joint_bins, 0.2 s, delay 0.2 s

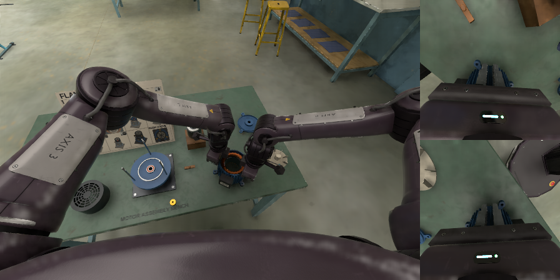R joints 88 39 -122 107 -59 -11 94, 394 -172 829, -1 0 -100, -88 48 0, 12. L joints 90 -5 -125 73 -56 9 55, 463 -46 831, 1 0 -100, 89 -45 0, 12. Torso joints 780. Base. Camera 125 -6 1480, 57 -2 -82, -3 -100 0

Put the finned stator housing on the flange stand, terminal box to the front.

134 131 132 137 121 129 134 28 136 135 134 142 123 125 134 28 128 128 128 128
